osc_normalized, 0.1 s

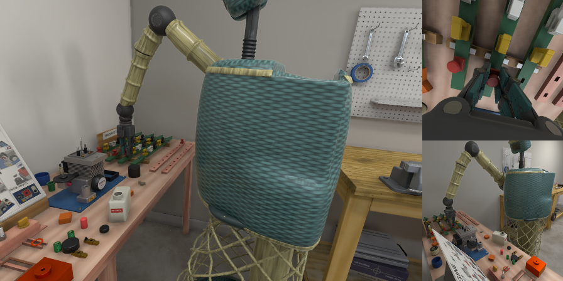R 719 -153 74, 0 0 -100, -98 -21 0, 20. Base. Camera -151 749 529, 36 -88 -29, -91 -40 7

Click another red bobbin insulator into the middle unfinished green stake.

[-0.002, 0.000, -0.010, 0.000, 0.000, 0.000, 0.99, 0.000, 0.000, 0.000]
